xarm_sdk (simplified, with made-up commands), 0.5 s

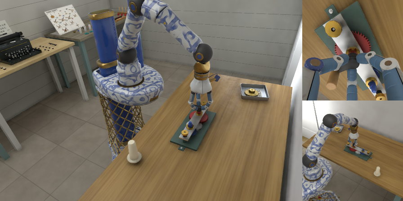R 524 73 928, 0 -1 -100, 78 -62 1, 17, tips 0 -16 145, 14 8 145, -15 8 145. Base. Camera 1027 -524 1504, -68 46 -57, 60 79 -8
arm.set_servo_cartesian([523.7, 73.1, 928.2, 179.7, 0.5, 51.7])
arm.set_gripper_position(100)
arm.move_thumb(0.0, -15.6, 145.1)
arm.move_index(14.3, 7.6, 145.0)
arm.move_middle(-15.5, 7.6, 144.6)
base.move(0.0, 0.0, 0.0)

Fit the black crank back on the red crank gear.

arm.set_servo_cartesian([523.9, 73.2, 929.2, 179.7, 0.5, 51.7])
arm.set_gripper_position(104)
arm.move_thumb(0.0, -17.0, 145.4)
arm.move_index(15.5, 7.8, 145.3)
arm.move_middle(-16.7, 7.6, 144.9)
base.move(-0.2, 0.1, 0.0)
